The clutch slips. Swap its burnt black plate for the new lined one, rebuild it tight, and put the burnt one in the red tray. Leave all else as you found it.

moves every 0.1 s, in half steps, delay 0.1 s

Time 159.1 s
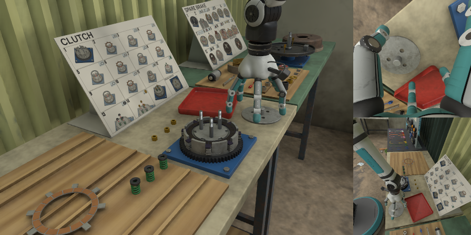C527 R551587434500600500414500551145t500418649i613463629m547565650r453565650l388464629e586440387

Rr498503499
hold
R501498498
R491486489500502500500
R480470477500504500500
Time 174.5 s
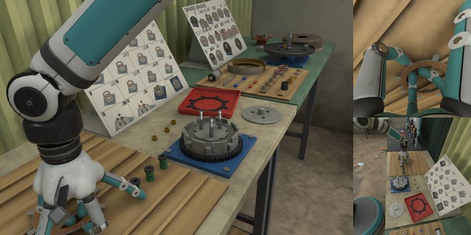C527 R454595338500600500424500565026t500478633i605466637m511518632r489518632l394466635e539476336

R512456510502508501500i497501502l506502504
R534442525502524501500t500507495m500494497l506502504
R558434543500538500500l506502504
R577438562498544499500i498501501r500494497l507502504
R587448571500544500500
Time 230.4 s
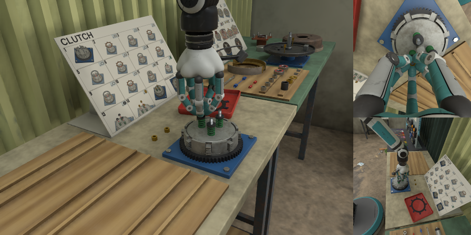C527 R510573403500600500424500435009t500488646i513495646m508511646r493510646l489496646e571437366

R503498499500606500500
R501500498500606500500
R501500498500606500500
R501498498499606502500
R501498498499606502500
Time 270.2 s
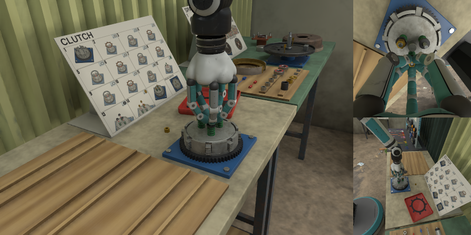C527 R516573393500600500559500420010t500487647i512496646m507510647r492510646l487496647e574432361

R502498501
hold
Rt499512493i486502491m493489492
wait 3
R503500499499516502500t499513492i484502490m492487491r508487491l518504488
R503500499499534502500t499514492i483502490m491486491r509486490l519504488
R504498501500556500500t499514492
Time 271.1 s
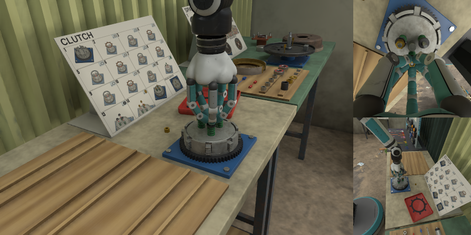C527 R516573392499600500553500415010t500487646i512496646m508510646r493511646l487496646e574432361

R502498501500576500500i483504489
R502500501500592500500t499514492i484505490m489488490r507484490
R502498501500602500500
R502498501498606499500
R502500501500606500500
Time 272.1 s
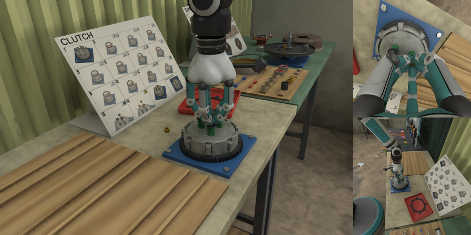C527 R516573392500600500407500464009t500487646i511495646m508509647r493511646l487496646e573432361

R504500501500606500500
R502500501500606500500
R502498501500606500500
R504500501500606500500
R504500501499606502500
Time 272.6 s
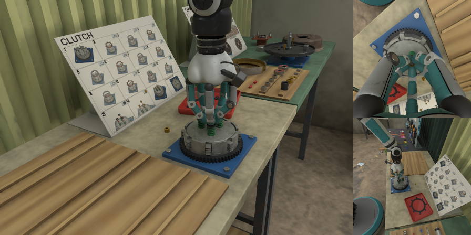C527 R516573392500600500418500557009t500487646i511495646m508509647r493511646l487496646e574432361

R504500501499606502500i485506490m488490490r505483490
R504500501500606500500
R504500501500606500500
R504500501500606500500
R504498501500606500500
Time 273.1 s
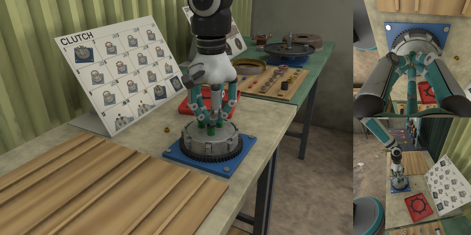C527 R515573392500600500501500600009t500487647i512496646m507510646r492510646l487495646e573432361

R504500501500606500500
R504500501499606502500
R504498501499606502500t499514491i484502491m491487492r508486491l519505488
R504498499500606500500t499514491i483500490m494486492r510488491l518508488
R504498499500606500500
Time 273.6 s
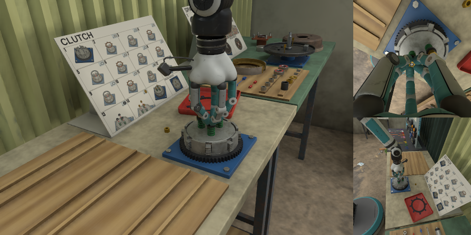C527 R515573393500600500584500555009t500487646i512499646m504512646r489507646l489493646e574432361

R504498499500606500500t499514491i482499490m495485491r511489491l517509488
R504498499500606500500
R502498501500580500500
R502498501500538500500t499515491i482499489m495485491r511489491l517510488
hold
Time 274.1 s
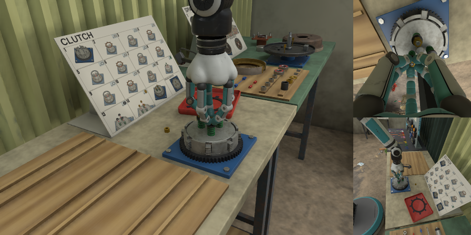C527 R516573393500600500597500474009t500487646i512497646m505511646r490508646l488494646e574432361

hold
R502498501500498500500t499510494i487501493m496489494r508492494l512507492
R502498501500494500500t500503498i496500498m499497498r502498498l504502498
R502498501500490500500t500499500i501500500m500501500r499500500l499500500
R502498501500484500500
R502500501500470500500t500499500i500499500m501500500r500501500
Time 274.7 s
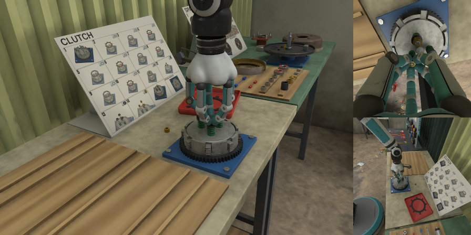C527 R516573393500600500597500477012t500486647i514497646m506512647r489509646l487494647e573432361

R502500501499450502500i500499500m501500500r500501500l499500500
R504500501499424502500t500497500i503498500m503502500r499503500l497499500
R504498501500406500500m503502499r498503499
R502498501500398500500
R503498499500396500500r500501500l499500500
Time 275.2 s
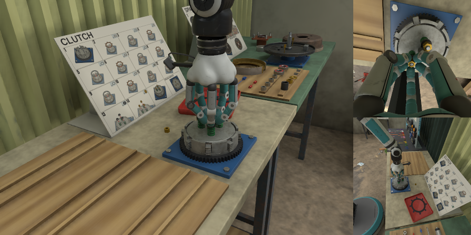C527 R516573393500600500595500531017t500483647i516496646m508514647r488511646l485493646e574432361

R502498501500394500500m501500500r501502501l499501500
R502498501500394500500t500499500m502500501l499501500
R502500501500396500500i500499500r501502501l499501500
R504500501500396500500m501500500
R502498501500396500500
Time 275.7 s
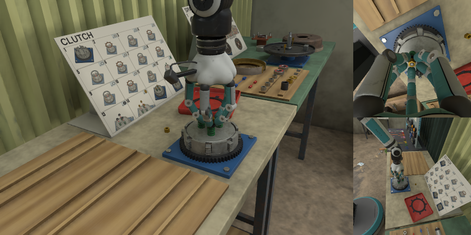C527 R516573392500600500529500596021t500482647i517495647m511515647r488514646l483494647e573432361

R502498501500396500500
R502498501500394500500
R504500501500394500500
R504500501500396500500
R503498499500396500500
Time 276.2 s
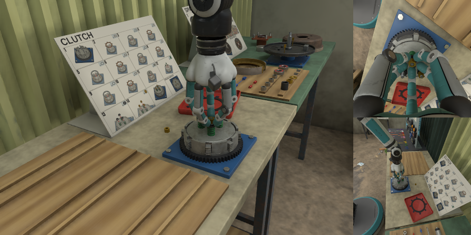C527 R516573393500600500437500578021t500482647i517494647m511515646r489515647l483494647e573432361

R503498499500394500500
R502498501500394500500
R502498501500396500500
R502498501500396500500
R502500501500396500500
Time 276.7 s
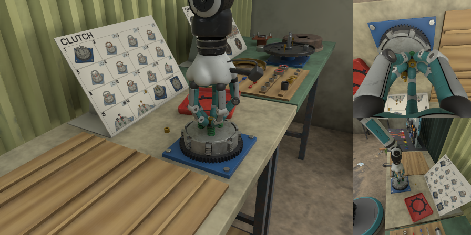C527 R516573392500600500400500493021t500482647i517494647m511515646r489515647l483494647e573432361

R502500501500396500500
R502498501500394500500
R502498501500394500500
R502498501500396500500
R504500501500396500500
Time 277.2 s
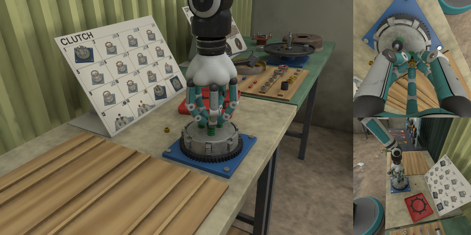C527 R516573392500600500449500414021t500482647i517494647m511515646r489515647l483494647e573433361

R504498501500394500500
R503498499499394502500
R503498499499396502500
R502500501500416500500
R502498501502456501500
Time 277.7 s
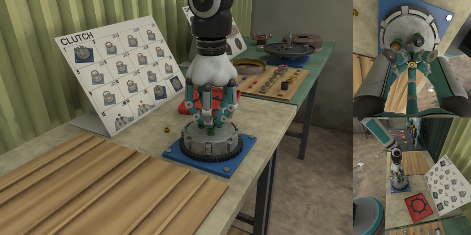C527 R516574392500600500542500409021t500482647i517494647m511515646r489515647l483494647e573433361

R502498501500486500500
hold
hold
R502498501499504502500t500503500i497501500m499498500r503497500l503501500
R502498501499506502500t500505500i495502500m498496500r504496500l504502500
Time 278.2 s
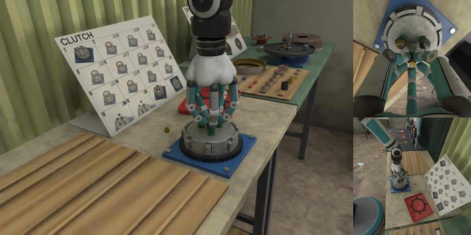C527 R516574392500600500560500420021t500482647i517494647m511515646r489515647l483494647e573433361

R504498501500510500500t500505500r504495499l505502500
R502498501500518500500t500505500i495502500m497496500r504495499l505502500
R502498501500538500500i495502500m497496500r501499499l501500500
R502498501500560500500t500503498i496501497m498497498r503496497l504501497
R502500501500582500500t500508495i488504492m493491493r507489492l511504493
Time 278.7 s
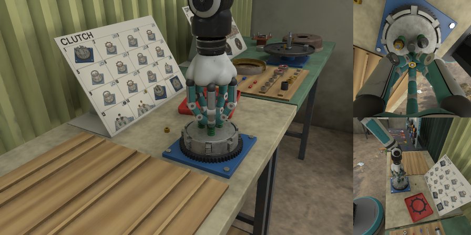C527 R515573392500600500545500411013t500487648i513496648m509512648r492512648l487496648e573433361

R502500501500598500500t500513492i482506488m489486488r512483488l518506489
R502498501500606500500t500515491i479507486m487483486r513481486l521507487
R502498501500608500500i480507486m487484487l520506487
R503498499500610500500m486485487
R503496499500610500500i480508486
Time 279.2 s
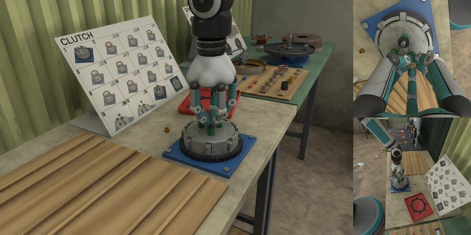C527 R516574393500600500460500408009t500489646i511496646m509510646r492511646l489496646e573433361

R502496501500608500500l518507487
R502498501500608500500
R502498501500608500500
R502496501500610500500
R502496501499610502500t500513492m485486487r514483486l518506488
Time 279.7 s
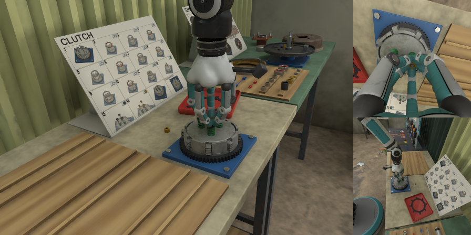C527 R516574392500600500401500484009t500489646i511496646m509510646r492510646l489496646e573433361

R502498501499608502500
R502498501500608500500
R502496501500608500500
R501498503500608500500
R501498503499610502500m484486487
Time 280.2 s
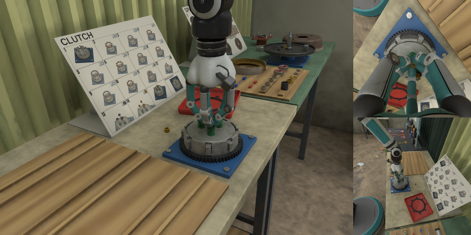C527 R516574392500600500433500574009t500489646i511496646m509510646r492510646l489496646e573433361

R501496503499610502500
R501496503500608500500
R501498503500608500500i481509486r515484486
R503498503500608500500
R503496503499610502500
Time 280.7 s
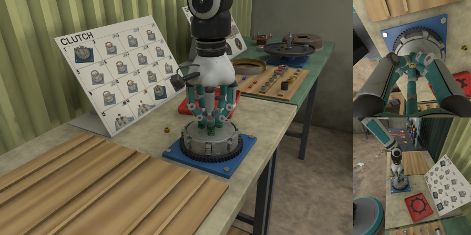C527 R515574392500600500527500596009t500489646i511496646m509510646r491510646l489496646e573433361

R504498501499610502500
R504498501500608500500
R504496501500608500500m483486486r516485486
R504498501500608500500
R504498501500608500500
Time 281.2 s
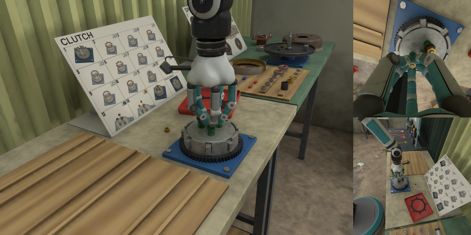C527 R515574392500600500596500529009t500489646i511496646m509510646r492510646l489496646e573433361

R504496501500582500500
R504498501500538500500
R504498501500510500500
hold
Rt500512492i482508487m486486487r515485487l517506489
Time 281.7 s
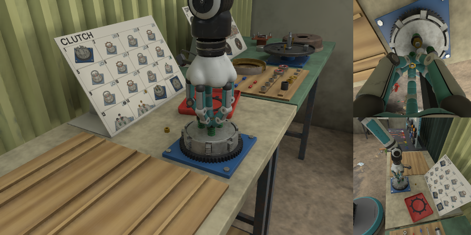C527 R515574392500600500596500473009t500489646i511496646m508510646r492511646l489496646e573433361

R504496501500498500500t500506496i491504494m492494494r508493494l509503495
R504496499500496500500t500499500i499500500m499500500r501500500l501500500
R504498501500492500500i501500500m500501500r500501500l499500500
R504498501500488500500
R504498501500476500500t500500499i500500499m500501499r500500499l500500499
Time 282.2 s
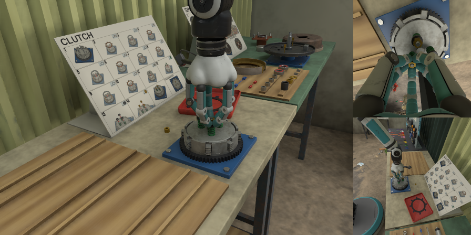C527 R515574393500600500597500476013t500487646i513496647m509511646r490512647l487495647e573433361

R502498501500458500500t500499499i501500499m501501499r499501499l499500499
R503498499500434500500t500497499i504499499m502503500r498503499l497500499
R503498499500412500500t500497500l497500499
R504498501500400500500i502499500m501501500r499502500
R502498501500396500500
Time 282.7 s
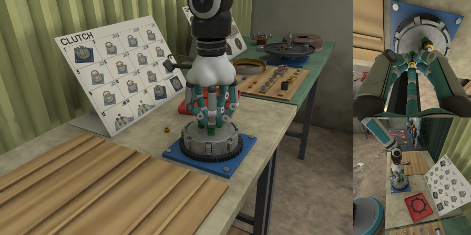C527 R516574392500600500595500532019t500483646i516495645m511514646r489515646l484494646e573433361

R502498501499394502500t500499501i501500501m500500501l499500501
R502498501499394502500i501500501m500501501
R504498501500396500500
R502498501500396500500t500499500
R502498501500394500500
